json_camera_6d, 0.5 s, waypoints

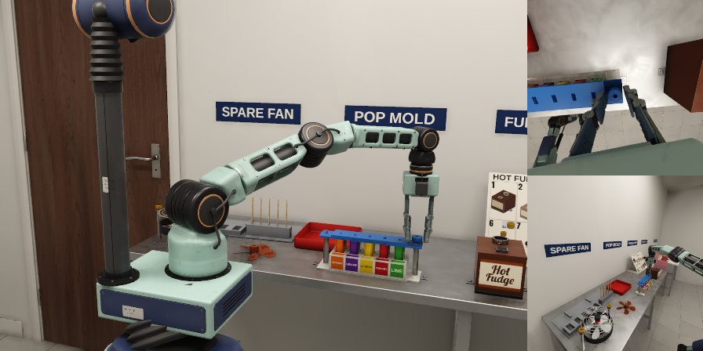R 448 171 1549, 0 98 20, 98 4 -18, 38. Base. Camera 615, 0 -98 -20
{"arm": {"position": [0.448, 0.171, 1.549], "rotation": [0.188, -0.196, 0.963, 0.982, 0.037, -0.184], "gripper": 0.038}, "base": [0.000, 0.000, 0.000]}

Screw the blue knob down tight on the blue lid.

{"arm": {"position": [0.448, 0.171, 1.549], "rotation": [0.188, -0.198, 0.962, 0.982, 0.038, -0.184], "gripper": 0.023}, "base": [0.000, 0.000, 0.000]}
